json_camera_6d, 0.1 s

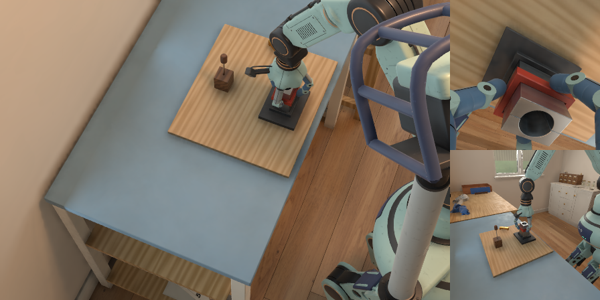R 153 -145 1782, 2 43 90, 42 -82 38, 53, tips 0 -30 146, 33 18 146, -32 17 146. Base. Camera 2392, -2 -46 -89
{"arm": {"position": [0.153, -0.145, 1.782], "rotation": [-0.906, -0.373, 0.200, 0.422, -0.822, 0.382], "gripper": 0.053, "thumb": [0.000, -0.030, 0.146], "index": [0.033, 0.018, 0.146], "middle": [-0.032, 0.017, 0.146]}, "base": [0.000, 0.000, 0.000]}

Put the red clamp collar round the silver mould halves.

{"arm": {"position": [0.153, -0.145, 1.782], "rotation": [-0.906, -0.373, 0.199, 0.422, -0.822, 0.383], "gripper": 0.059, "thumb": [0.000, -0.034, 0.146], "index": [0.036, 0.021, 0.146], "middle": [-0.035, 0.019, 0.146]}, "base": [0.000, 0.000, 0.000]}
